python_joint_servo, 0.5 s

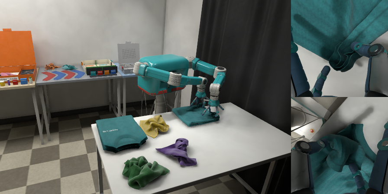R joints 95 -2 -84 74 89 -74 105, 348 158 859, 2 9 -100, 98 -19 0, 61, tips 0 -37 123, 96 0 109, 0 37 123, -96 0 109. L joints 81 32 -78 78 83 -86 50, 518 121 858, 2 9 -100, -98 20 0, 60, tips 0 37 123, 96 0 108, 0 -37 123, -96 0 108. Torso joints 416. Base. Camera 1489 -1162 1615, -77 51 -39, 54 84 3
right.servo_j([1.651, -0.035, -1.466, 1.283, 1.546, -1.284, 1.824])
right.gripper.move(0.061)
right.move_thumb(0.000, -0.037, 0.123)
right.move_index(0.096, 0.000, 0.109)
right.move_middle(0.000, 0.037, 0.123)
right.move_ring(-0.096, 0.000, 0.109)
left.servo_j([1.415, 0.558, -1.354, 1.360, 1.442, -1.500, 0.881])
left.gripper.move(0.060)
left.move_thumb(0.000, 0.037, 0.123)
left.move_index(0.096, 0.000, 0.108)
left.move_middle(0.000, -0.037, 0.123)
left.move_ring(-0.096, 0.000, 0.108)
torso.move(0.416)
base.move(0.000, 0.000, 0.000)

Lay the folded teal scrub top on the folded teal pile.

right.servo_j([1.663, -0.027, -1.452, 1.293, 1.554, -1.297, 1.828])
right.gripper.move(0.060)
right.move_thumb(0.000, -0.038, 0.123)
right.move_ring(-0.096, 0.000, 0.108)
left.servo_j([1.419, 0.577, -1.337, 1.373, 1.456, -1.502, 0.873])
left.gripper.move(0.061)
base.move(0.000, 0.000, -0.001)
